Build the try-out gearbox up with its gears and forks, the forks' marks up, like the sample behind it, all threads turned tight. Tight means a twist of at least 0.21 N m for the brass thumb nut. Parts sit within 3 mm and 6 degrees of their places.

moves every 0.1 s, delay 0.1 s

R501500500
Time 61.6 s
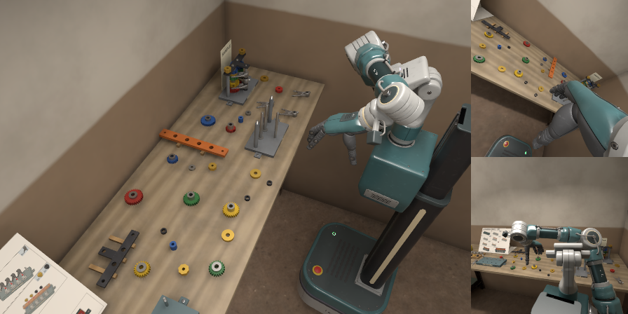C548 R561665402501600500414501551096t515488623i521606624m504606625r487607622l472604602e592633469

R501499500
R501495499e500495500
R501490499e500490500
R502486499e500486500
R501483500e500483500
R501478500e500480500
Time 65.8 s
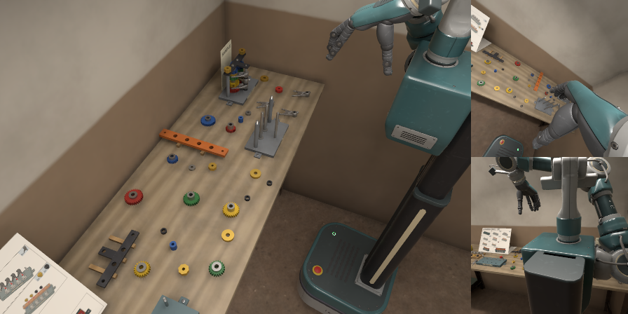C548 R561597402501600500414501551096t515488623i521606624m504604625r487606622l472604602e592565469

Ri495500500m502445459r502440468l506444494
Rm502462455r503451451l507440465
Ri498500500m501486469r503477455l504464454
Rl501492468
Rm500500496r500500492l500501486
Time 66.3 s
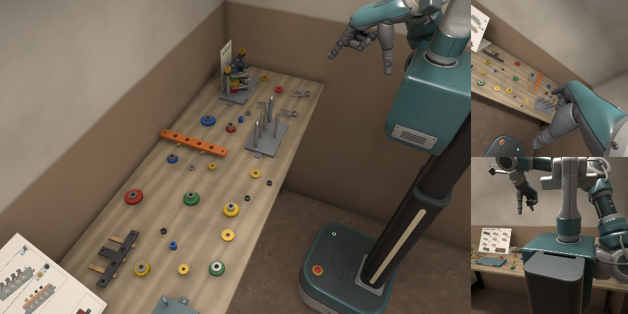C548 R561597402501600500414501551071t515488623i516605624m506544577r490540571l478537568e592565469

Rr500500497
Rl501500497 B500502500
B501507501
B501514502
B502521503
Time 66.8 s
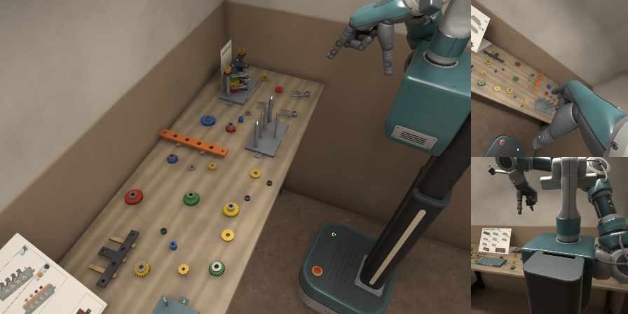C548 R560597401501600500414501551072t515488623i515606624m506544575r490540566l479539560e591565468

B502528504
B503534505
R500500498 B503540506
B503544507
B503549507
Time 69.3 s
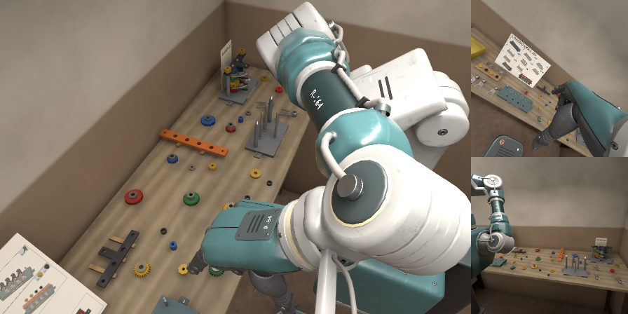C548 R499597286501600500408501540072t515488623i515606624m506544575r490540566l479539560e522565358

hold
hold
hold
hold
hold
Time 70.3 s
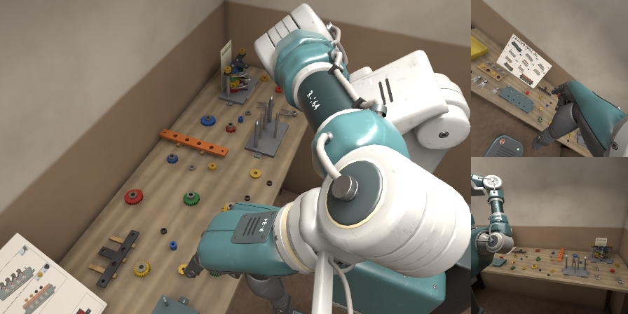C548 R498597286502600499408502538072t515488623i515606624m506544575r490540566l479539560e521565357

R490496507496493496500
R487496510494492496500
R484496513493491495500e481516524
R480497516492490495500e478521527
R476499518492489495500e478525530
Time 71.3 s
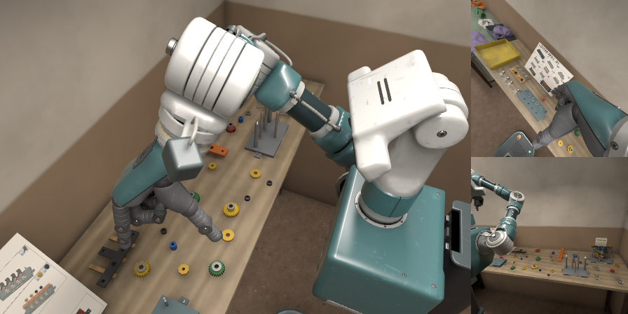C548 R475597303522595476402522499072t515488623i515606624m506544575r490540566l479539560e503586383

R462521538488490501500e488553538
R461527541489491502500e492557537
R462533544490492503500e496559534
R463540545491493504500e502561533
R466547546492495505500e509562533
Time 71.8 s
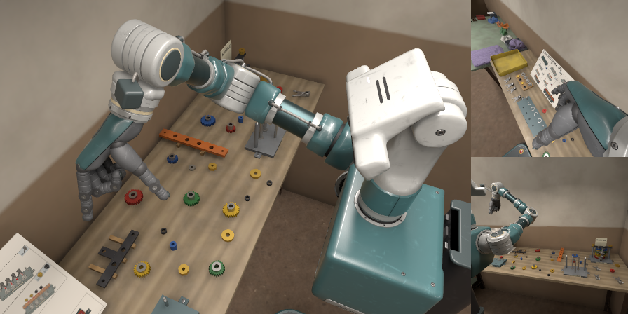C548 R455611324525589461404517478072t515488623i515606624m506544575r490540566l479539560e497613402

R469552547493497505500
R474557548495498505500e518562525
R479560547497499506500e521561520
R484564545499499505500e526556519
R489565544501500505500e529549517
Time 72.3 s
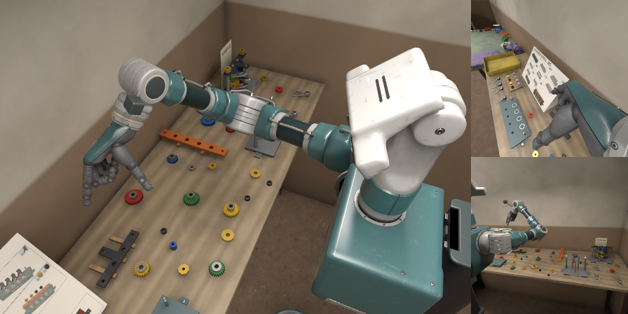C548 R440640349519586453404506472072t515488623i515606624m506544575r490540566l479539560e505645417

R495564542502500505500e532545515
R500562539503500504500e533541512
R504560537504500503500e533536510
R507556533505500503500e532531508
R510551529506500503500e531527506
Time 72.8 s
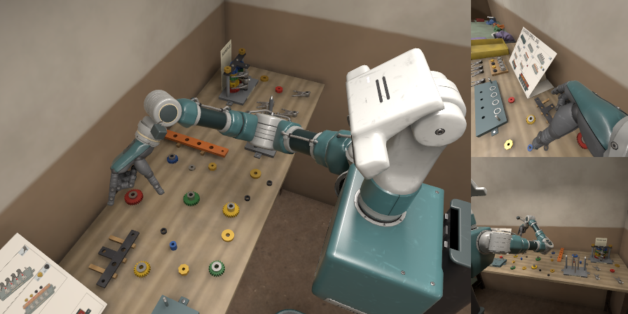C548 R439673371513589457404500472072t515488623i515606624m506544575r490540566l479539560e521668424

R512546526506500502500e528522505
R512540522505500501500e525517504
R511533518504500501500e521513503
R510527514504499501500e517510502
R509521510504499500500e513507502
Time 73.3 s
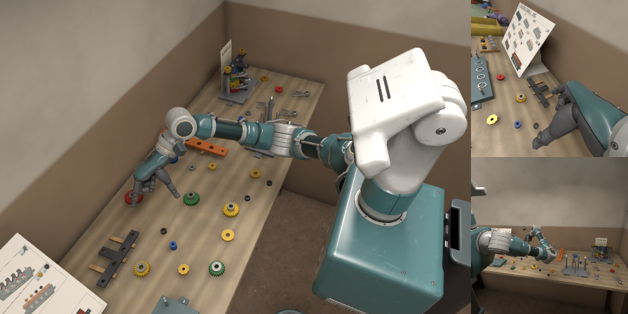C548 R445695384510593464404499471072t515488623i515606624m506544575r490540566l479539560e536679427

R506513506e509504501
R503506502501500500500
hold
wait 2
R501499499
hold
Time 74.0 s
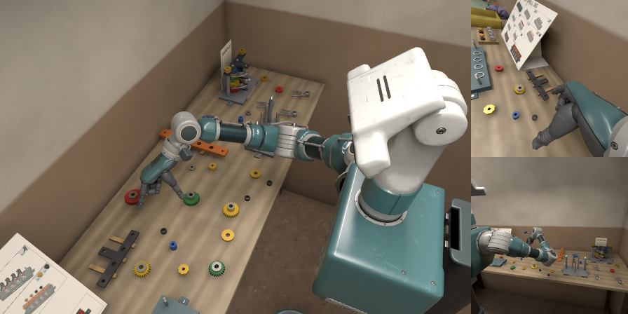C548 R447700387510594467404500471072t515488623i515606624m506544575r490540566l479539560e540682427

R502499498
hold
hold
hold
R501511499500505500500t500504501i500496501
R502524498500510500500t500510501i500491501
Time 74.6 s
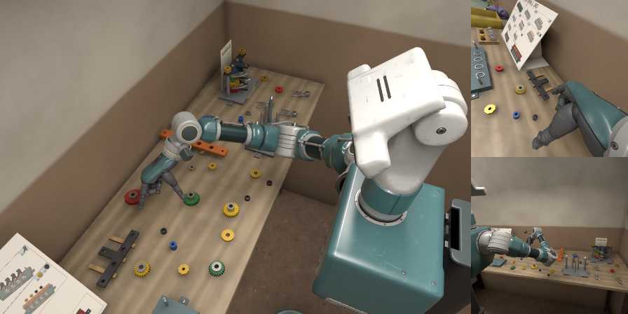C548 R447700387510594467404500471072t515488623i515606624m506544575r490540566l479539560e540682427

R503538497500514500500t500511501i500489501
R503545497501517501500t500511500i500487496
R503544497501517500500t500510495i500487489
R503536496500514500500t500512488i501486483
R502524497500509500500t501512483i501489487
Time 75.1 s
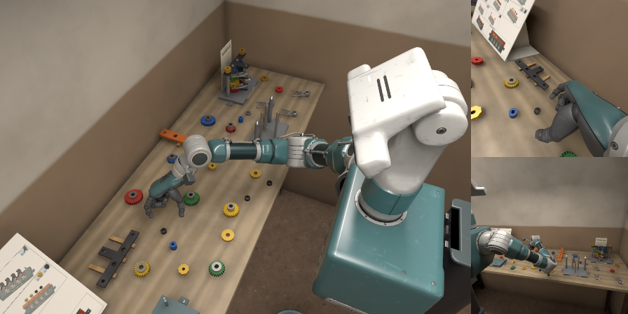C548 R448719386502594466400500495046t515504624i515586620m506544575r490540566l479539560e549690424

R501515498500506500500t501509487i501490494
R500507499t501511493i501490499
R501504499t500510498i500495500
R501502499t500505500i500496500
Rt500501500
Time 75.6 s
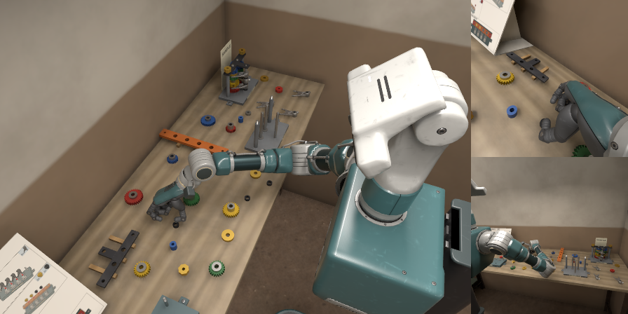C548 R448727385499594466400500505020t517522607i517569608m506544575r490540566l479539560e552694421

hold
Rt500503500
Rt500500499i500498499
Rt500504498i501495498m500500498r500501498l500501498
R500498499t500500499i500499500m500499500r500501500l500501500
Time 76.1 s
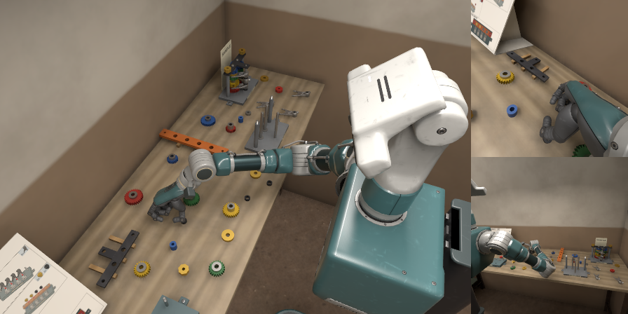C548 R448727385499594466400500505016t517525606i517567608m506544574r490540566l479539560e552694421

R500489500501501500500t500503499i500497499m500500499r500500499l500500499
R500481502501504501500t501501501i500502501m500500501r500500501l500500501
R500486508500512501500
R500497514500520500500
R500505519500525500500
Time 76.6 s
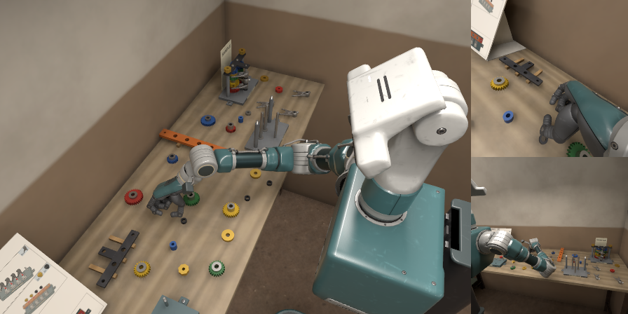C548 R448722388494594467401500517013t518527606i518566608m506543574r490540566l479539560e553693422

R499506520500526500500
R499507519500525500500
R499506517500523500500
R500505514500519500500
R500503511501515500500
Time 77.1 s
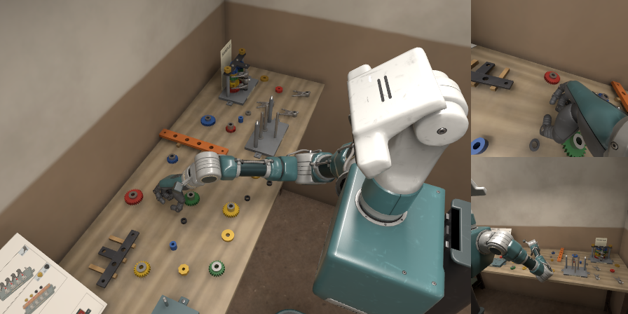C548 R446725399480594472418500558013t518527606i518567608m506543574r490540566l479539560e555699416

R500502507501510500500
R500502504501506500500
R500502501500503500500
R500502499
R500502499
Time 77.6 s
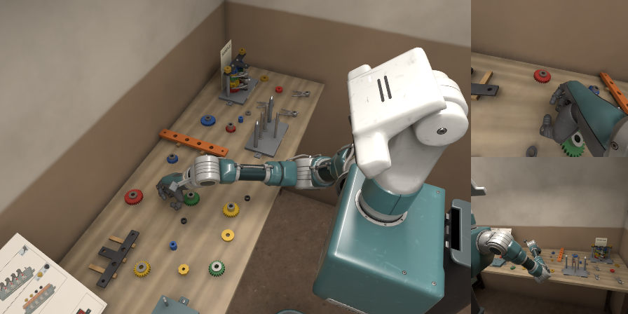C548 R446727402477594475427500568013t518527606i518567608m506543574r490540566l479539560e555701413

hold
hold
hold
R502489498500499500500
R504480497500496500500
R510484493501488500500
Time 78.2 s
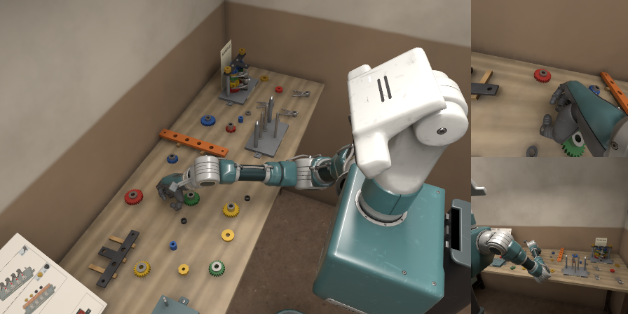C548 R446726402477594475427500568013t518527606i518567608m506543574r490540566l479539560e555701413

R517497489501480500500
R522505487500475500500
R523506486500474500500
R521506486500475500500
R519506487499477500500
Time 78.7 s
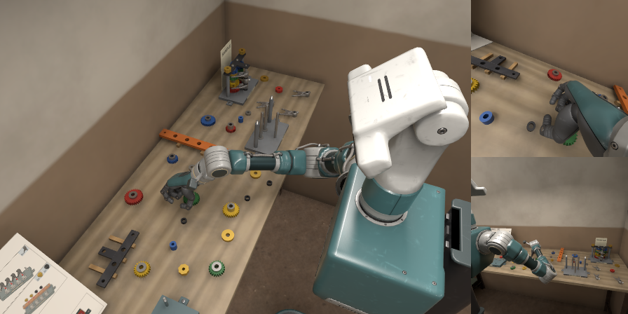C548 R455724397487594470408500539013t518527606i518567608m506543574r490540566l479539560e563696421

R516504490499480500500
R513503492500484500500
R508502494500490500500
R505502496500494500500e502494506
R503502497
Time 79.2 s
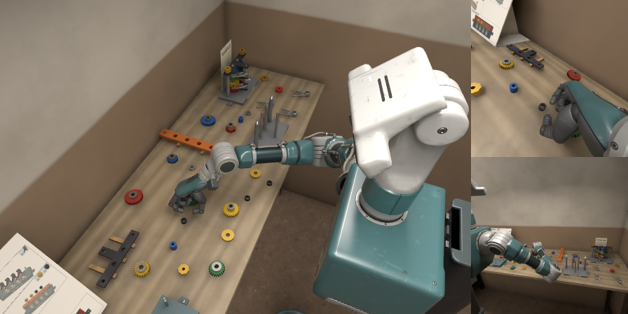C548 R463726392497594466400500508013t518527606i518567608m506543574r490540566l479539560e568691427

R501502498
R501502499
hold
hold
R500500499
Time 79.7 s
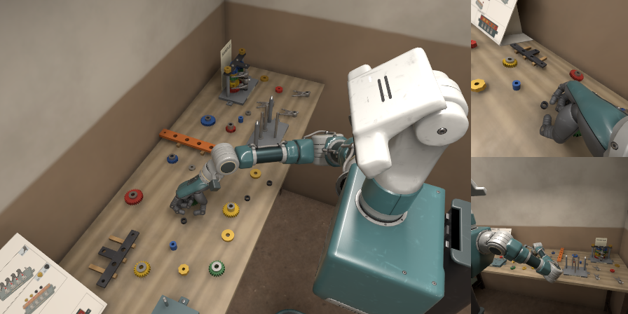C548 R464727392498594466400500505013t518527606i518567608m506543574r490540566l479539560e569690428

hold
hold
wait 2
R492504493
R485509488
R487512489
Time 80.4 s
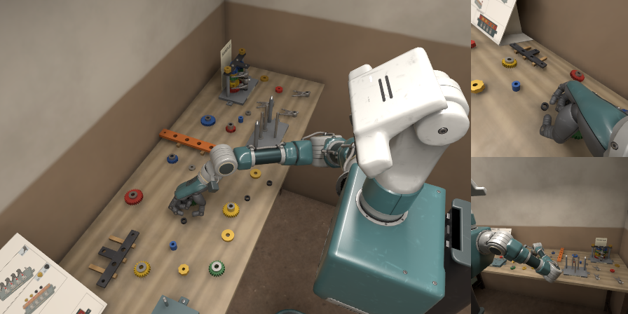C548 R461729391498594466400500505013t518527606i518567608m506543574r490540566l479539560e567691427

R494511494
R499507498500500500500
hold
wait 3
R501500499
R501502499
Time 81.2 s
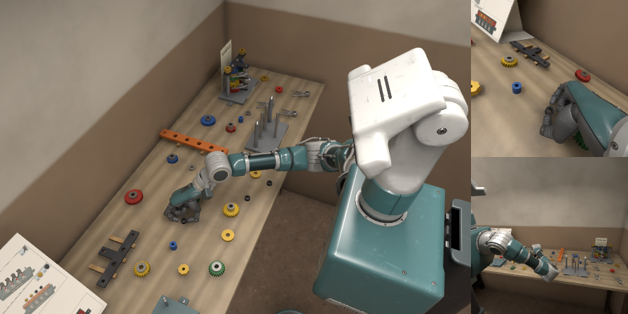C548 R459733389498594466400500505013t518527606i518567608m506543574r490540566l479539560e564694424

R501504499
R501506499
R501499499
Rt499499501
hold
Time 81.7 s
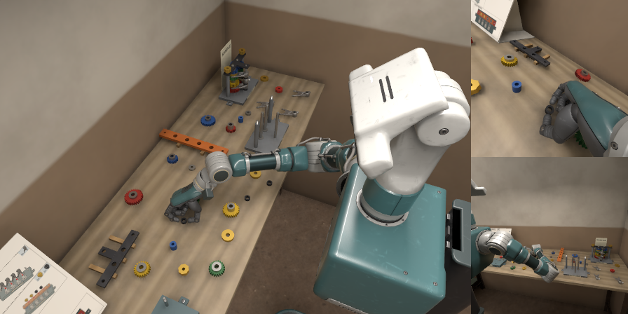C548 R459733389498594466400500505013t518527606i518567608m506543574r490540566l479539560e564694424

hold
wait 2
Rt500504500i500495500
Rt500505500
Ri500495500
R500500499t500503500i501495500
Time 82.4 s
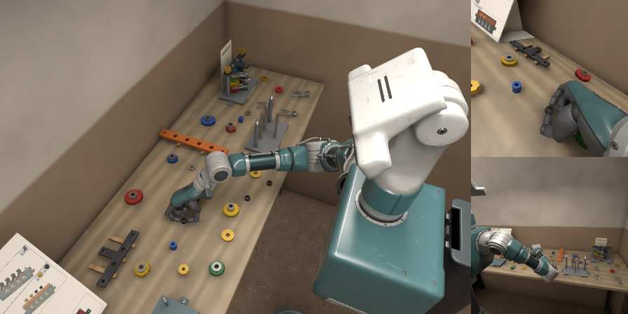C548 R459733389498594466400500505009t518529606i518563608m506543574r490540566l479539560e564694424

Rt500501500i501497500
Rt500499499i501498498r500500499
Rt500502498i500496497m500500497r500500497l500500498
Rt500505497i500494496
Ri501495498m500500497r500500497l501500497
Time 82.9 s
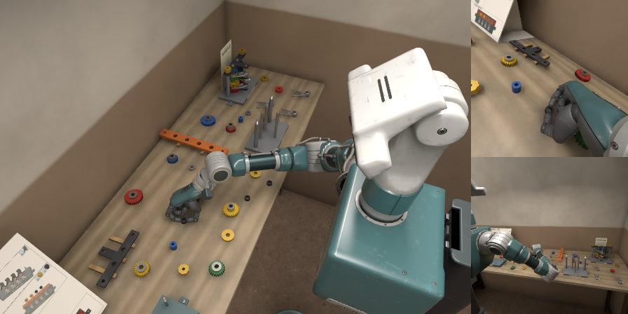C548 R459733389498594466400500505006t518530606i518560607m506543573r490540565l479539559e564694424

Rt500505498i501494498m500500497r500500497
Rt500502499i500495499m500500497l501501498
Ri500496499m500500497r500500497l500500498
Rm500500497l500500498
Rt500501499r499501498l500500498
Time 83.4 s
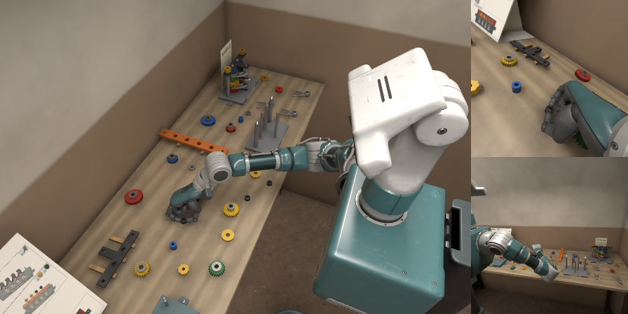C548 R459733389498594466400500505005t518532606i518561608m506544568r491540561l479540555e564694424

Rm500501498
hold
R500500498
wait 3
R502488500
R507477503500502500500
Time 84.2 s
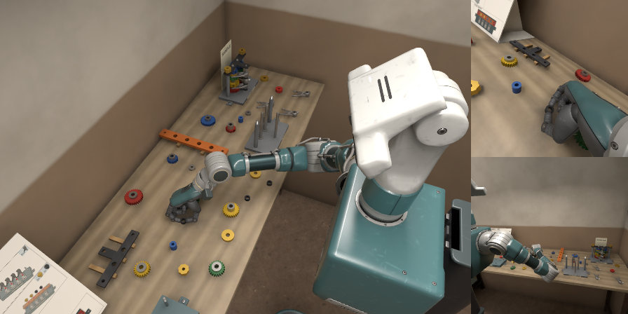C548 R459733389498594466400500505006t518532606i518561608m506545565r490541559l479540554e564694424

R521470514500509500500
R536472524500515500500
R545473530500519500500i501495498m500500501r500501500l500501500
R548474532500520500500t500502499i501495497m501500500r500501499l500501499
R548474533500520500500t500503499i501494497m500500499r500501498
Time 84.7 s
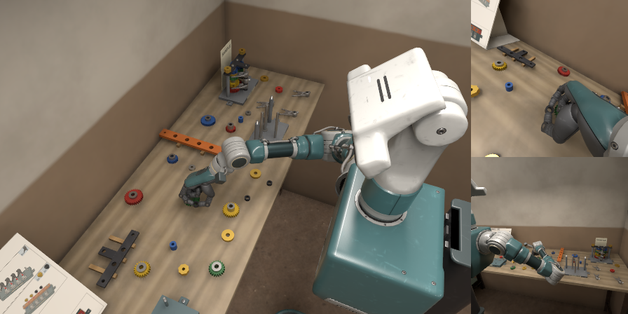C548 R471720398491594467403500524006t518532606i518561608m506545566r490541559l479540553e578687431

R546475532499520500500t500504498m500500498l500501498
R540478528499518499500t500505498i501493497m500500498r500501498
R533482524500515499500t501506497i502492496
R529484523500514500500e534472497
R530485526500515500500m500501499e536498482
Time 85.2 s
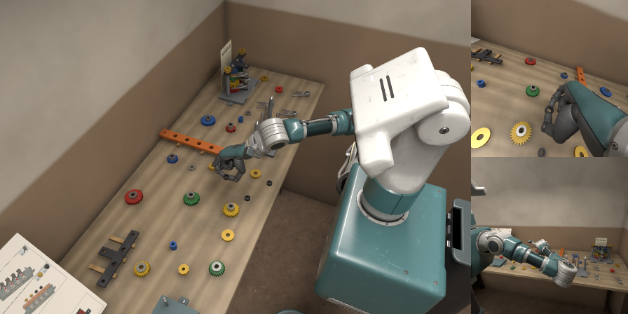C548 R493708415481594471416500555005t518532607i518560608m507545564r490543556l478542551e603665437

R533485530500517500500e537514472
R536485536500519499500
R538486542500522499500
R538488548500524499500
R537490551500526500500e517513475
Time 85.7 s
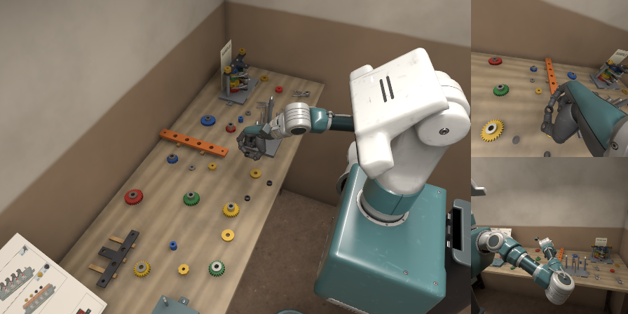C548 R510700433473594478438500578006t518532606i519560608m507545563r490543556l478542551e620669424

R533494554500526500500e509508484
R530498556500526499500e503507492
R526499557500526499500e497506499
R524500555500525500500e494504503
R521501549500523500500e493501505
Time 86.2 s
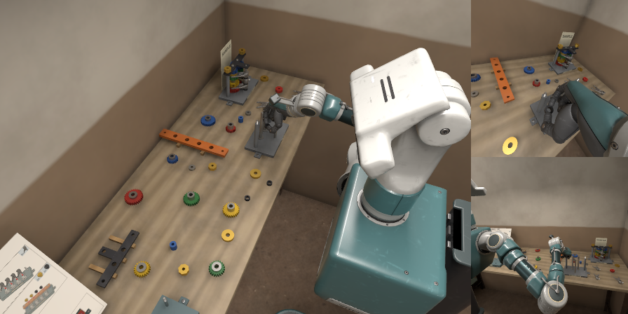C548 R526696461466594492479501598006t518532606i519560608m507546563r490543556l478542551e625673417

R518501540500519500500e493500506
R513500529501514499500
R509500518501509499500t500504498i500494497
R505501510500505500500t500502499i500496498
R502502504500503500500t500501499m500499501r500500501
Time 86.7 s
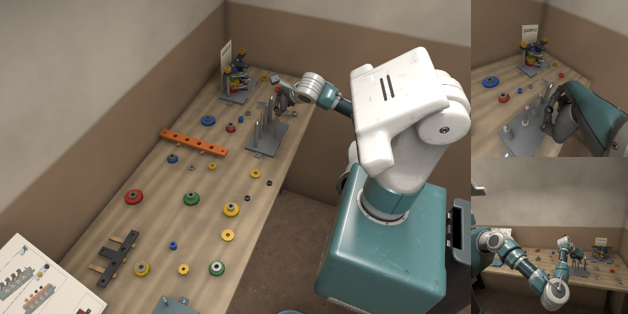C548 R534697481466594503509500600006t518532607i519560608m507546563r490543556l478542551e622673420

R500503500m500499502l501499501
R500503498r500499502
R500503498m500500502l501499501
R500502498
R500502499
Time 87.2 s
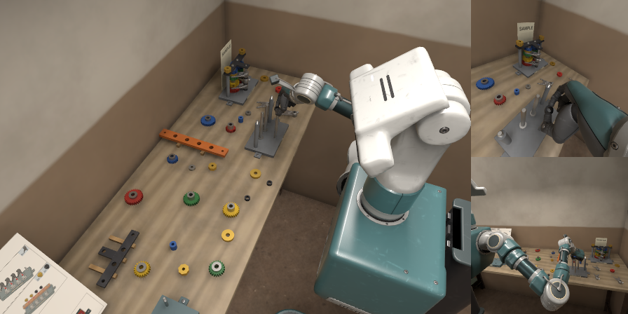C548 R535698482466594504512500599006t518532607i518560608m507545565r490542558l479541552e621674420

hold
hold
hold
R500500498
R501499496
R501498494
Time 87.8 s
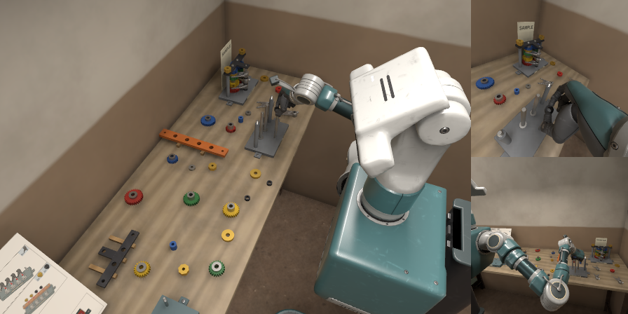C548 R535699482466594504512500599006t518532606i518560608m507545566r490542558l479541553e621674420

R501497493
R501497493
R501499494
R501501496
R500502498
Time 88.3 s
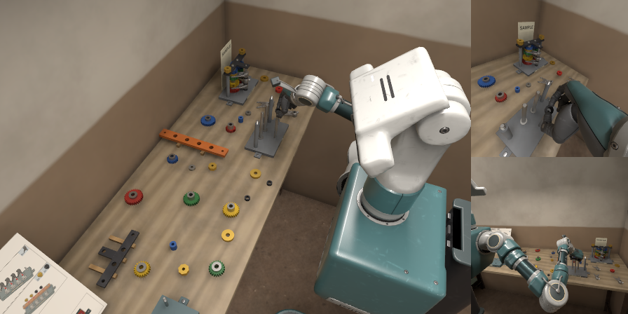C548 R536698480466594504512500599006t518532606i518560608m507545566r490542558l479541553e622675418

R500502499
R500502499
R500503499
R500503499
R500503499
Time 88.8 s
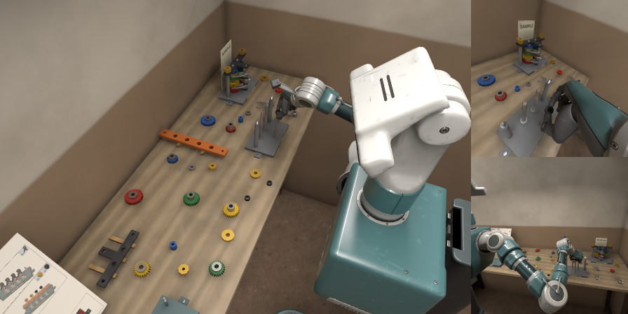C548 R536700479466594504512500599006t518532606i518560608m507545566r490542558l479541553e622675418

R500503499
hold
hold
hold
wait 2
R499499499
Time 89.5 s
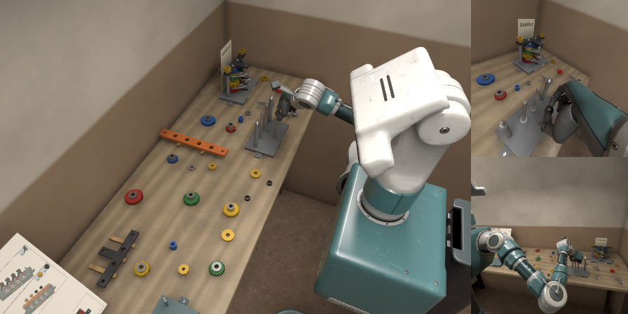C548 R536701479466594504512500599006t518532607i518560608m507545566r490542558l479541553e622676417

hold
hold
hold
R500510499
R500522499e503503495
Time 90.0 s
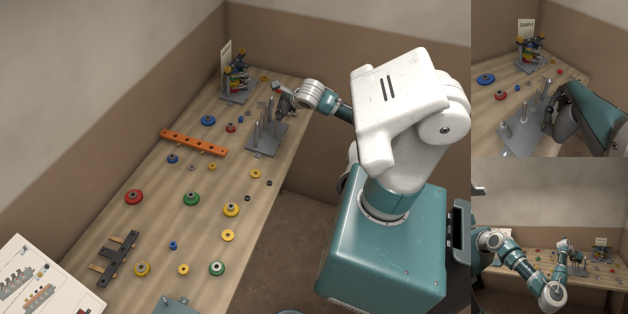C548 R536701479466594504512500599006t518532607i518560608m507545566r490542558l479541553e622676418

R500533499
R500538499
R500539499
R500537499e499510492
R500530499e499507494
